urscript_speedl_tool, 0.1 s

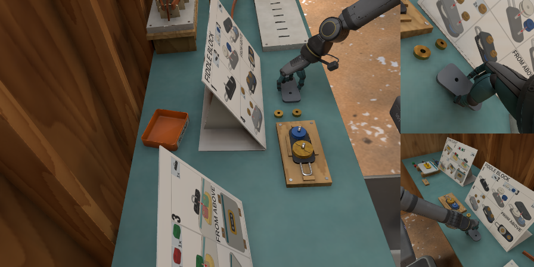R 204 707 770, 0 100 0, -100 0 2, 31, tips 12 10 105, 12 70 105, 5 38 53. Base. Camera 724, -9 76 65, 99 12 0

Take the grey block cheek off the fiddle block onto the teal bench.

speedl(in_tool([0.000, 0.000, 0.000, 0.00, 0.00, 0.00]), a=5)
rq_move(156)
set_thumb([-0.001, -0.040, 0.000])
set_index([-0.005, 0.042, 0.000])
set_middle([0.000, 0.000, 0.000])
set_base([0.000, 0.000, 0.00])
